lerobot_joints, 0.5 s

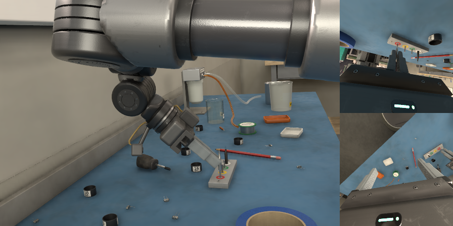R joints 141 21 -90 116 -84 50 -172, 367 -123 1151, 0 0 -100, 0 100 0, 110. L joints 101 34 -109 93 -66 52 15, 454 170 902, -53 -46 -71, 65 -76 1, 6. Torso joints 633. Camera 56 684 1145, 69 -69 -21, -72 -69 -9
{"right_j1.pos": 140.8, "right_j2.pos": 20.8, "right_j3.pos": -90.2, "right_j4.pos": 115.8, "right_j5.pos": -83.6, "right_j6.pos": 50.5, "right_j7.pos": -172.0, "right_grip.pos": 100, "left_j1.pos": 101.2, "left_j2.pos": 33.6, "left_j3.pos": -108.8, "left_j4.pos": 92.9, "left_j5.pos": -66.1, "left_j6.pos": 52.2, "left_j7.pos": 14.8, "left_grip.pos": 5, "t1.pos": 633.1}

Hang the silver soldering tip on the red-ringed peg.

{"right_j1.pos": 140.8, "right_j2.pos": 20.8, "right_j3.pos": -90.2, "right_j4.pos": 115.8, "right_j5.pos": -83.6, "right_j6.pos": 50.5, "right_j7.pos": -172.0, "right_grip.pos": 100, "left_j1.pos": 99.5, "left_j2.pos": 33.3, "left_j3.pos": -109.3, "left_j4.pos": 92.3, "left_j5.pos": -65.3, "left_j6.pos": 50.9, "left_j7.pos": 14.1, "left_grip.pos": 0, "t1.pos": 633.1}
